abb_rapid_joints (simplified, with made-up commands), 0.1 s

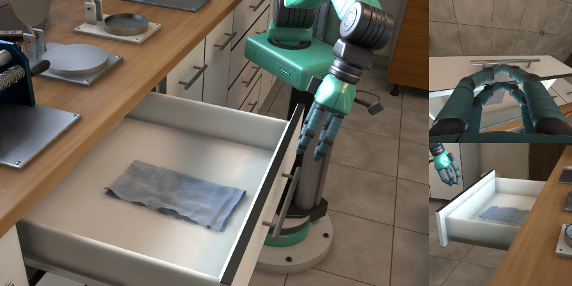R joints -57 56 42 -19 71 18, 503 545 895, 37 1 -93, 68 68 27, 0, tips 19 -6 147, 18 6 147, -18 7 147, -18 -5 147. Torso joints 656. Camera 1143 1090 1433, -50 -67 -55, -82 57 5
MoveAbsJ [-57.1,55.9,41.9,-18.6,70.6,18.3], v10, fine, tool0;
g_MoveTo 0.0;
Set_thumb [18.5,-6.0,147.0];
Set_index [18.4,6.0,147.5];
Set_middle [-18.4,7.1,146.8];
Set_ring [-18.4,-5.1,147.1];
Set_torso [655.7];

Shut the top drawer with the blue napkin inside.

MoveAbsJ [-59.0,60.1,40.5,-18.3,70.0,26.9], v300, fine, tool0;
Set_thumb [18.5,-1.2,145.1];
Set_index [18.4,-1.2,144.6];
Set_middle [-18.4,1.3,144.2];
Set_ring [-18.4,1.2,144.5];
